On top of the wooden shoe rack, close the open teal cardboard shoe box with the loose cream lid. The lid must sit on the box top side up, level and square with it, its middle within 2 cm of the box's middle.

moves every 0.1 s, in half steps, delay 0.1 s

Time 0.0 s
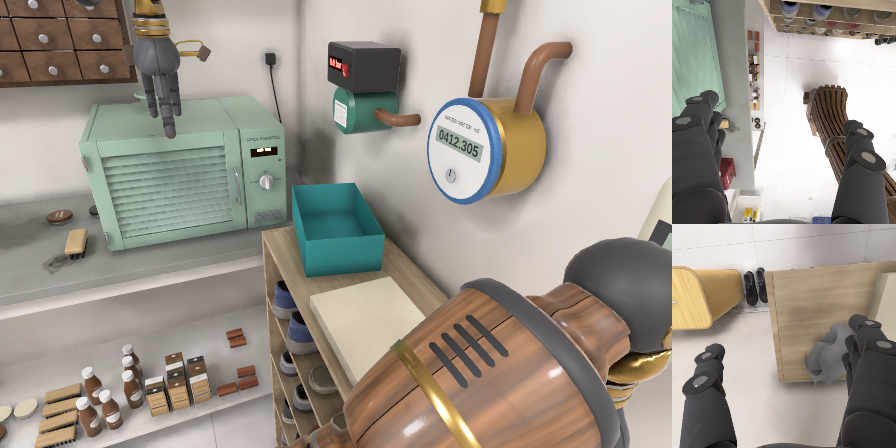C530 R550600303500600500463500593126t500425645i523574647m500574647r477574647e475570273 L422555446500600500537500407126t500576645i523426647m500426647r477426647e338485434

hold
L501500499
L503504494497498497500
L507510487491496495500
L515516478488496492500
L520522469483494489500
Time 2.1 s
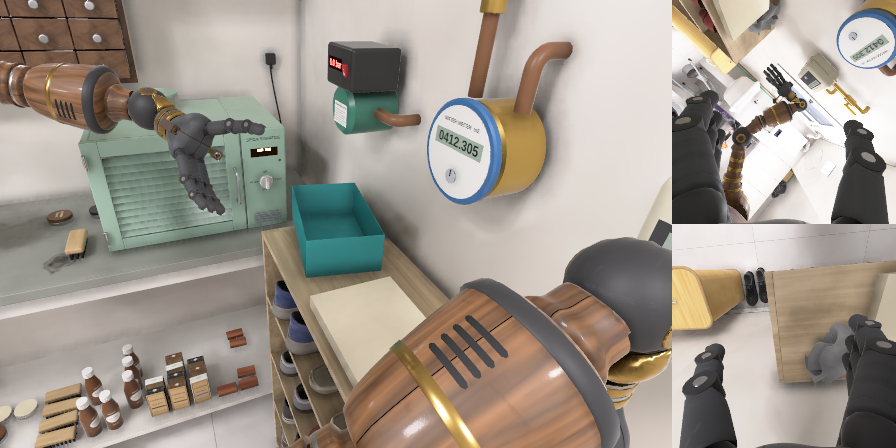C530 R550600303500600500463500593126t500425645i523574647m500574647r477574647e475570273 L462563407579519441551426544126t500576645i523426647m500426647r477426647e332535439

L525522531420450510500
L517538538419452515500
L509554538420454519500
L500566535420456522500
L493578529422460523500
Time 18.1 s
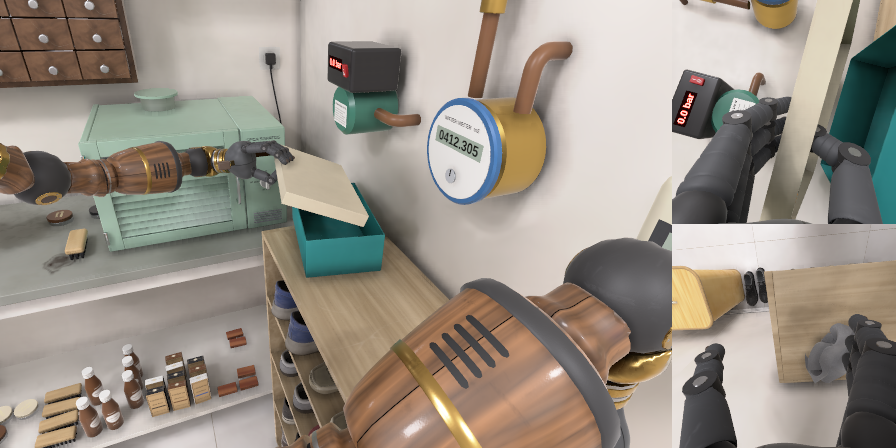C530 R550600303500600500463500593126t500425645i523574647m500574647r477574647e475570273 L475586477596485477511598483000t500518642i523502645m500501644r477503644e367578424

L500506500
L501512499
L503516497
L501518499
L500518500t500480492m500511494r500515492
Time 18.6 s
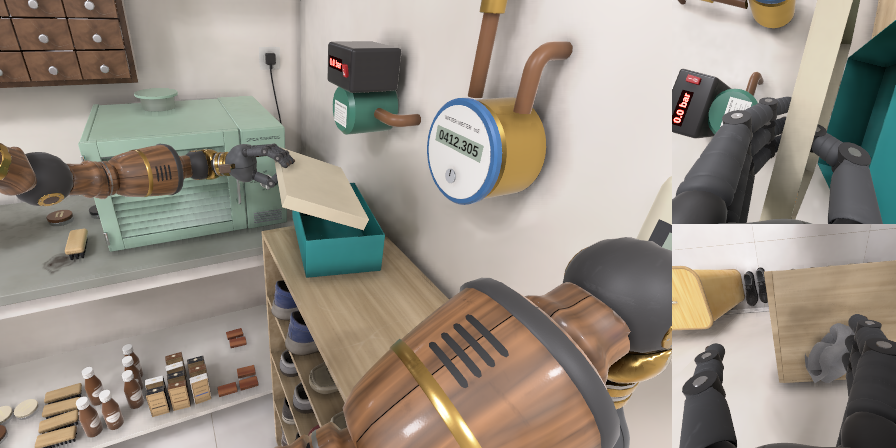C530 R550600303500600500463500593126t500425645i523574647m500574647r477574647e475570273 L476588477596485477511598483000t500518642i523502645m500501644r477503644e369578424

L500516500
L499512499
L499510499t500484494i500512494m500508496r500511494
Lt500494498i500504498m500503499r500504498
L500500500t500501500i500499500m500499500r500499500
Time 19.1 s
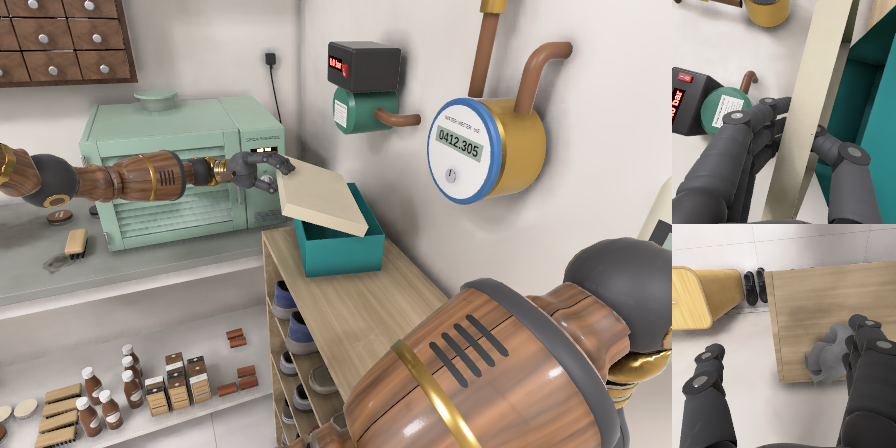C530 R550600303500600500463500593126t500425645i523574647m500574647r477574647e475570273 L476593477596485477511598483000t500518643i523502645m500502644r477503645e371579423

Lt500502500i500498500m500498500r500498500
Lt500503500i500497500m500497500r500497500
Lt500504500i500496500m500496500r500496500
Lt500507501i500486500m500486501r500486500
Lt500509502i500484501m500485502r500484501
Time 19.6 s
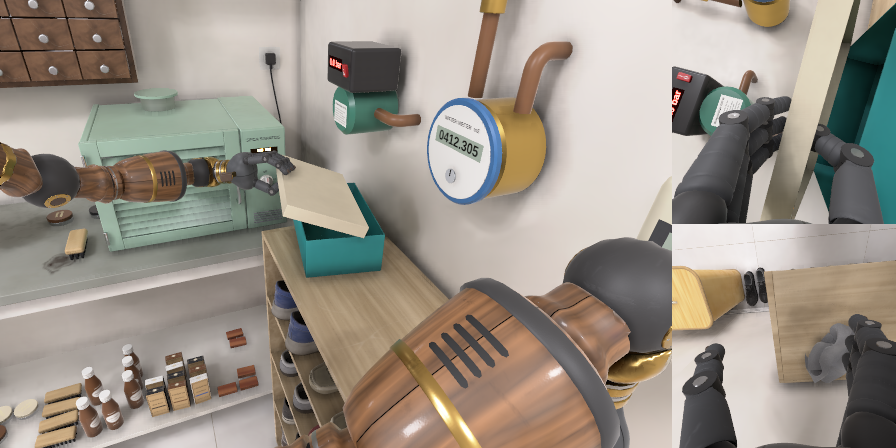C530 R550600303500600500463500593126t500425645i523574647m500574647r477574647e475570273 L476593477596485477511598483006t500522643i523498645m500498645r477499645e372579423

Lt500506502r500487501
Lm500493501r500492501
hold
hold
Li500499500
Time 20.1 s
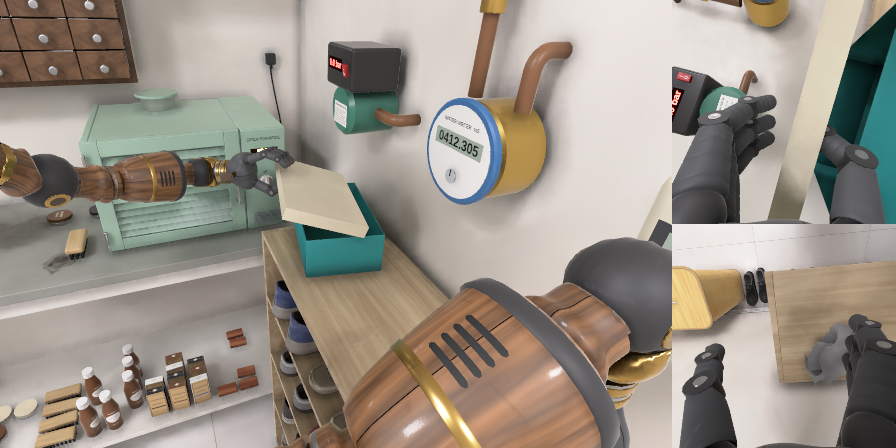C530 R550600303500600500463500593126t500425645i523574647m500574647r477574647e475570273 L476593477596485477511598483029t500529645i523483647m500483646r477483646e372579423

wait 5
Lt500509500i500491500m500491500r500491500
L500504500t500518500i500482500m500482500r500482500
L500508500500500503500t500525500i500477500m500477500r500477500
L500512500499500507500t500523500i500478500m500478500r500478500
L499514501499500507500
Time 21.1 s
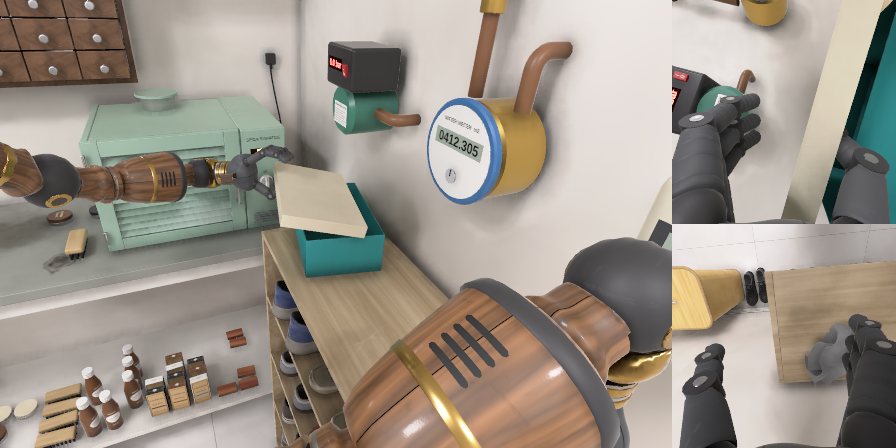C530 R550600303500600500463500593126t500425645i523574647m500574647r477574647e475570273 L476595477596487477509598483067t500548646i523463647m500463647r477463647e372579423

L499516501499500507500
L500516500499500507500
L500516500499500507500
L501518501499500510500
L501518501499500510500
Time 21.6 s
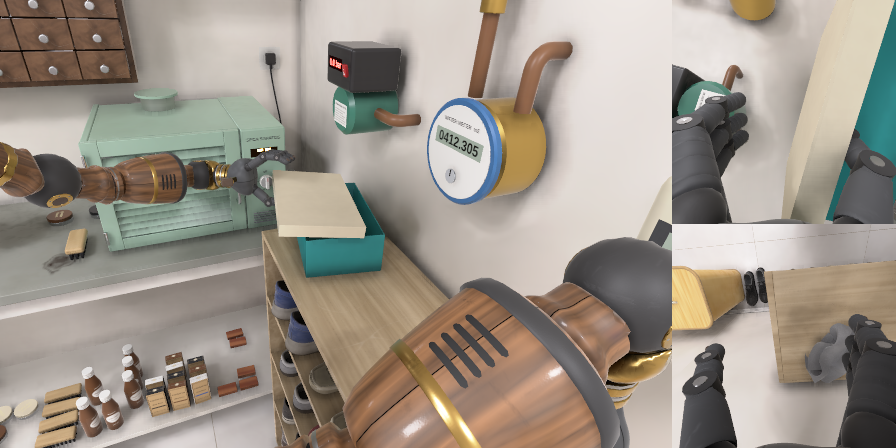C530 R550600303500600500463500593126t500425645i523574647m500574647r477574647e475570273 L476600477597493477502598482089t500559645i523453647m500453647r477453647e373579423

L501516501499498507500
L501516501499498507500
L501518501499500507500
L501516501499500507500
L501518501498500509500
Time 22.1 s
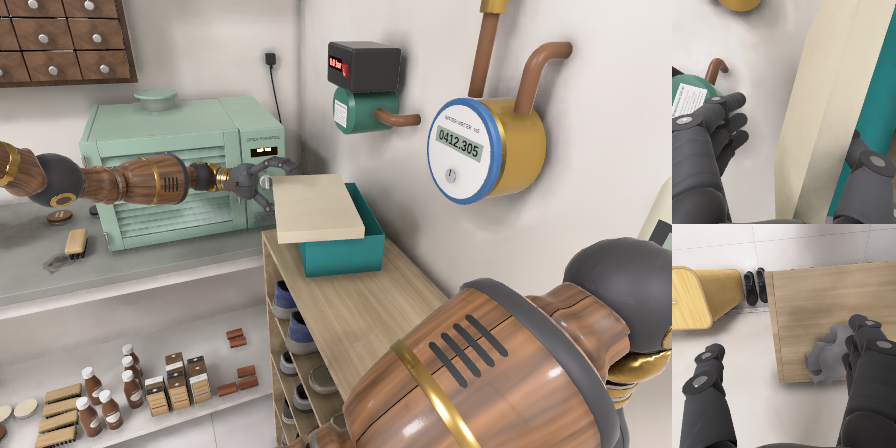C530 R550600303500600500463500593126t500425645i523574647m500574647r477574647e475570273 L477605478597500478495598480089t500559645i523453647m500453647r477453647e374578423

L503516500498500509500
L504516501500500508500
L503518503500500508500t500501499
L501518501499500507500
L503518500499500507500
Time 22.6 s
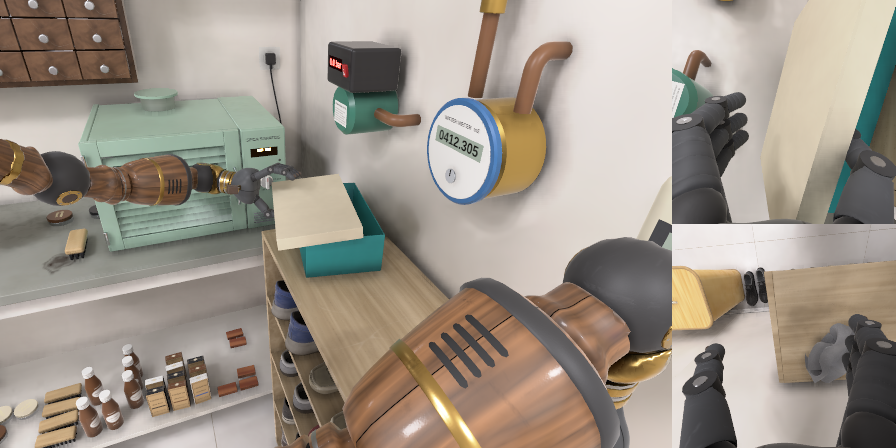C530 R550600303500600500463500593126t500425645i523574647m500574647r477574647e475570273 L477610478597508478488597479089t500560645i523453647m500453647r477453647e377577423

L504516501499500507500
L503518503498500509500
L501516501498500509500t500499501
L497514497499500507500
L488512495500500506500
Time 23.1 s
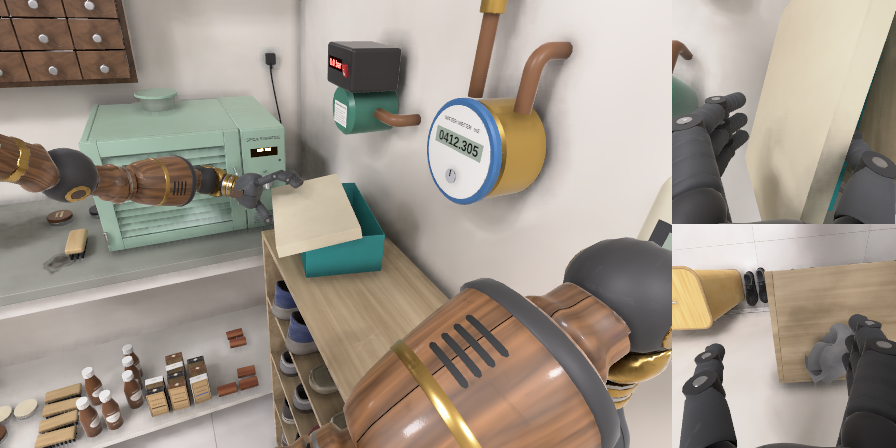C530 R550600303500600500463500593126t500425645i523574647m500574647r477574647e475570273 L478615479596514477481596477090t500560645i523453647m500453647r477453647e381576423

L477506490t500497500
L471502484t500495500
L468500479t500494500
L466498477t500493500
L466496477t500494500
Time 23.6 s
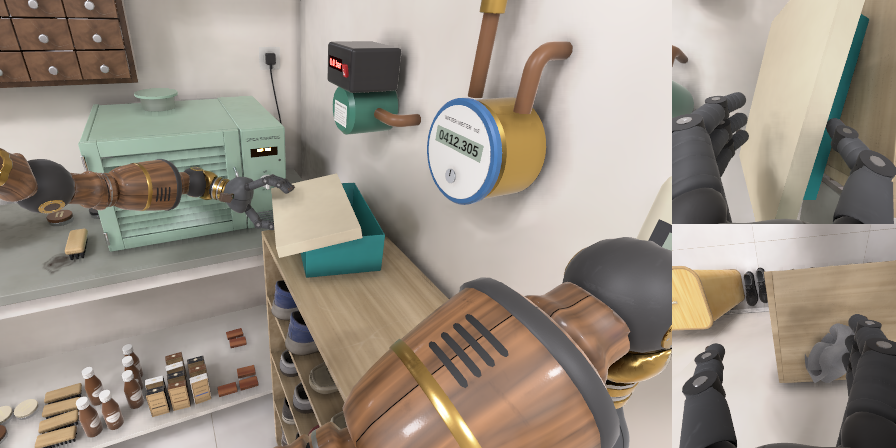C530 R550600303500600500463500593126t500425645i523574647m500574647r477574647e475570273 L472617475596516478479595478085t500555645i523453647m500453647r477453647e370581422

L469492477
L475482483
L484474488
L493472493
L500476497
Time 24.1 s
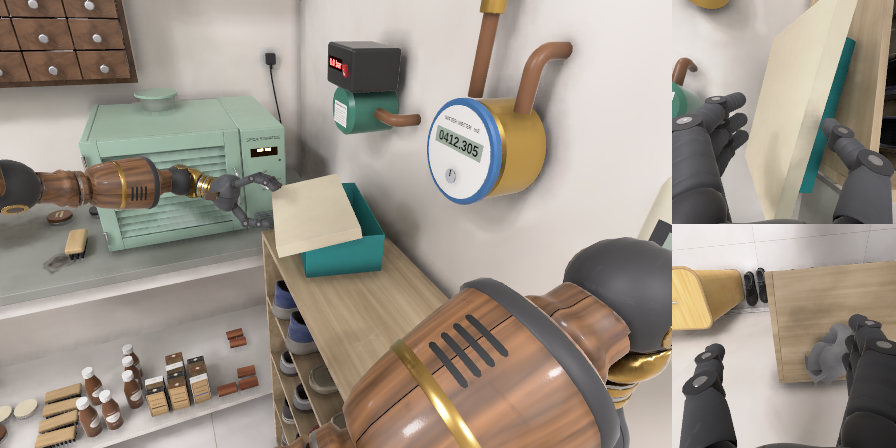C530 R550600303500600500463500593126t500425645i523574647m500574647r477574647e475570273 L465612470596516478479595478080t500550645i523453647m500453647r477453647e354581421

L503484500
hold
hold
hold
hold
L507498501i500499500m500499500r500499500
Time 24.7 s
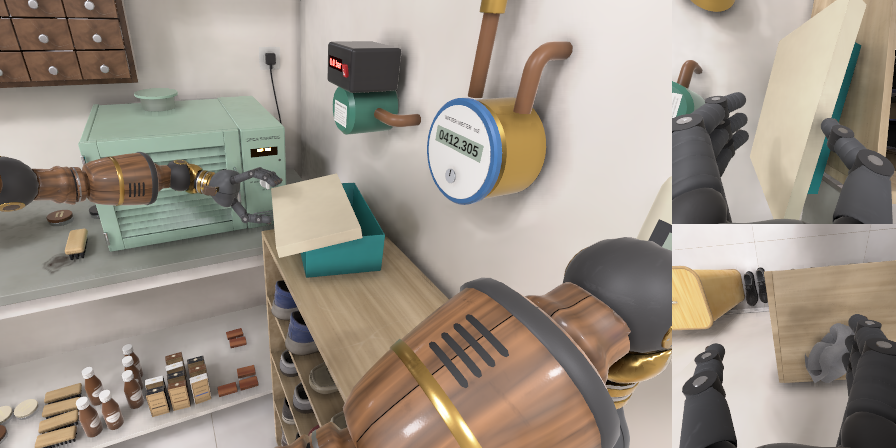C530 R550600303500600500463500593126t500425645i523574647m500574647r477574647e475570273 L466610470596516477479595478080t500550645i523453647m500453647r477453647e353580422

L519496503
L526496505
L528496504
L527494506
L526494505
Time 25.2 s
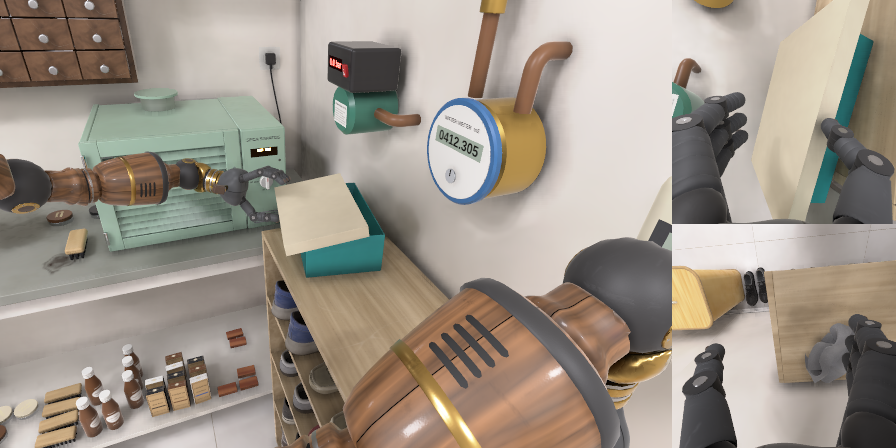C530 R550600303500600500463500593126t500425645i523574647m500574647r477574647e475570273 L471609471596515477479595478080t500550645i523452647m500452647r477452647e359581422

L524494503
L523496502
L521496503
L520496505
L519496503
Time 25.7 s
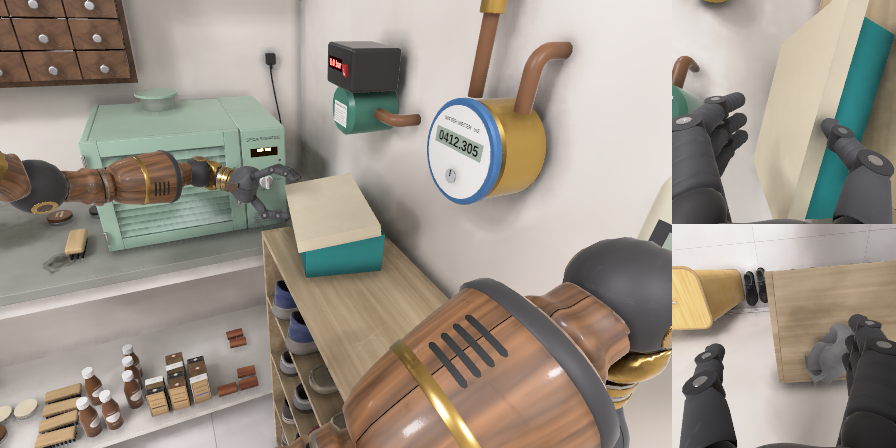C530 R550600303500600500463500593126t500425645i523574647m500574647r477574647e475570273 L478608472596516477479595478080t500550645i523452647m500452647r477452647e367581422

L517496502
L513496501
L510498501
L504498501
hold
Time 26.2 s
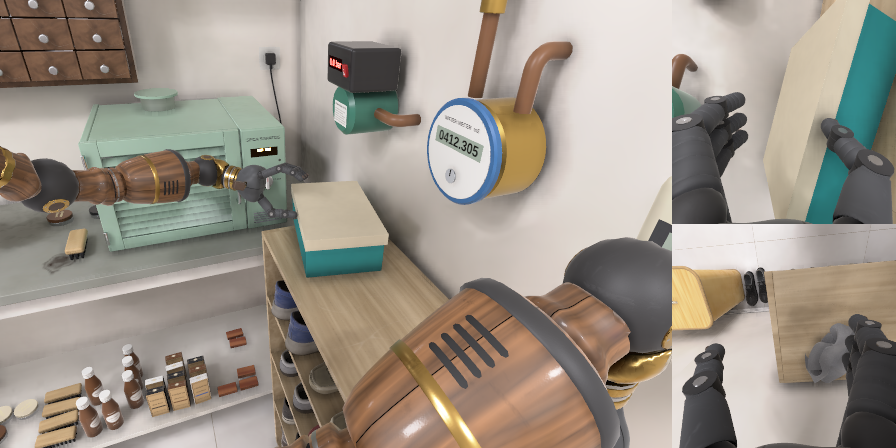C530 R550600303500600500463500593126t500425645i523574647m500574647r477574647e475570273 L482608473596516477479595478080t500550645i523452647m500452647r477452647e372580421

L500498500
hold
L497498500t500504500i500496500m500496500r500496500
L481498497t500512500i500490500m500490500r500490500
L463496493t500510500
L443492491
L432488489t500502500
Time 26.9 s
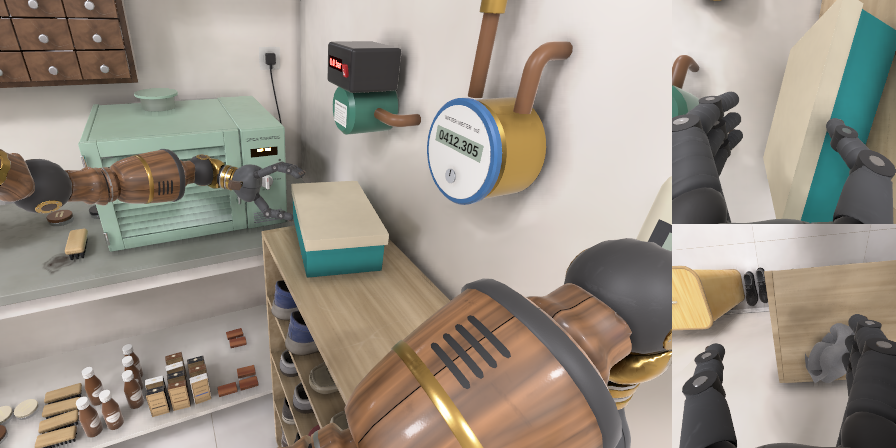C530 R550600303500600500463500593126t500425645i523574647m500574647r477574647e475570273 L478607472596516478479595478096t500558645i523444647m500444647r477444647e366581422

L427484487
L433482487
L444484490
L459488492
L477494495
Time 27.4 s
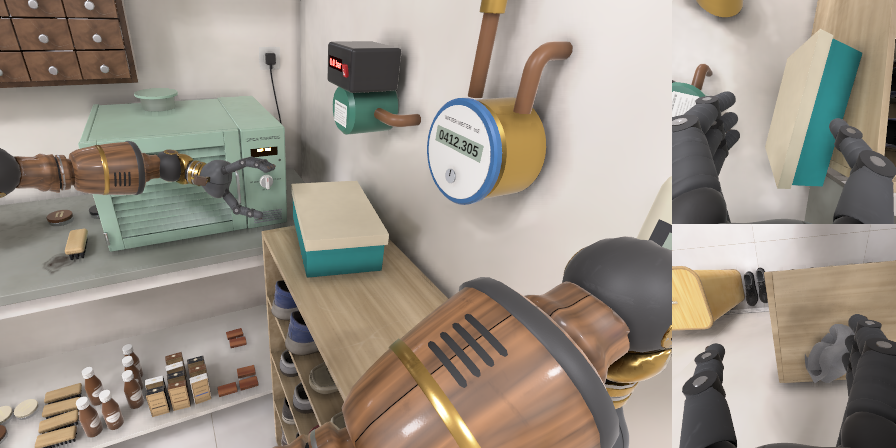C530 R550600303500600500463500593126t500425645i523574647m500574647r477574647e475570273 L460603469596516478479595478100t500560645i523442647m500442647r477442647e343575425

L493498499
hold
hold
hold
hold
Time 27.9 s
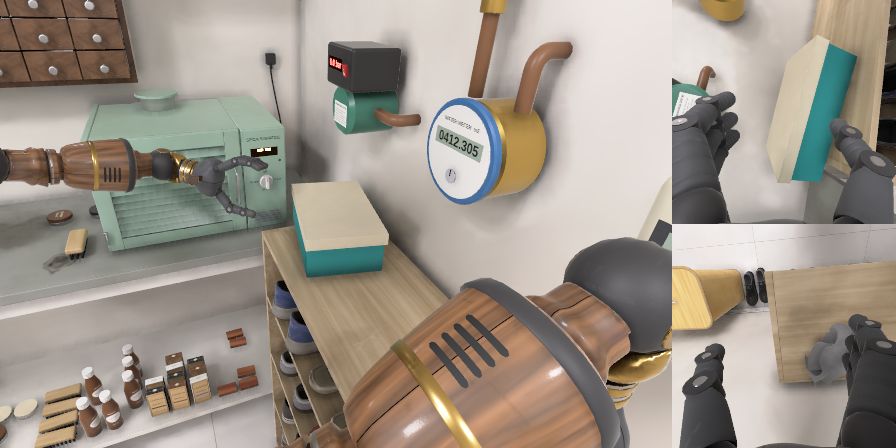C530 R550600303500600500463500593126t500425645i523574647m500574647r477574647e475570273 L457603469596516478479595478100t500560645i523442647m500442647r477442647e339572426

hold
hold
hold
hold
hold
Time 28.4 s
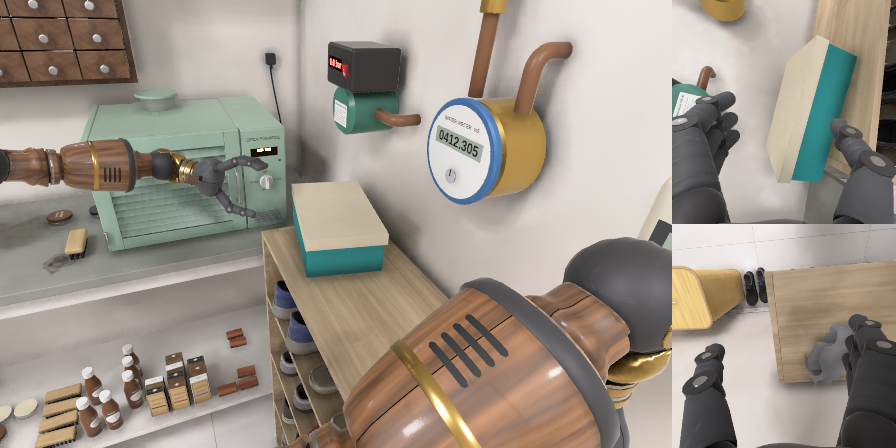C530 R550600303500600500463500593126t500425645i523574647m500574647r477574647e475570273 L457602469596516477479595478100t500560645i523442647m500442647r477442647e340572426

hold
hold
hold
hold
hold
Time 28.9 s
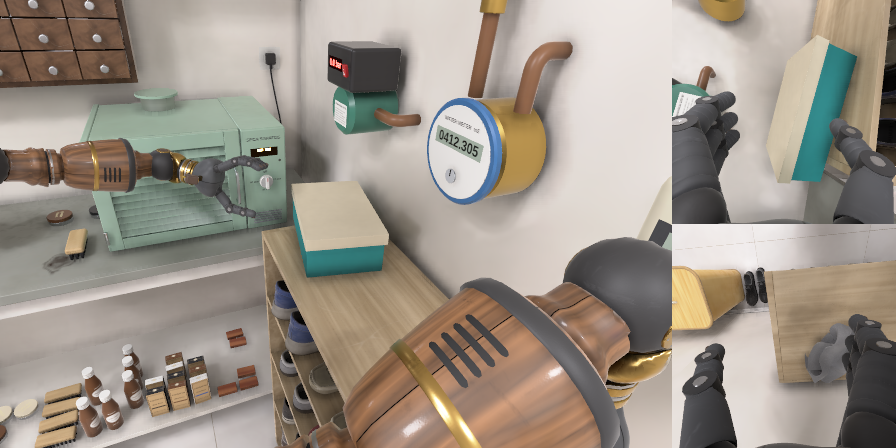C530 R550600303500600500463500593126t500425645i523574647m500574647r477574647e475570273 L457603469596516477479595478100t500560645i523442647m500442647r477442647e340572426

done
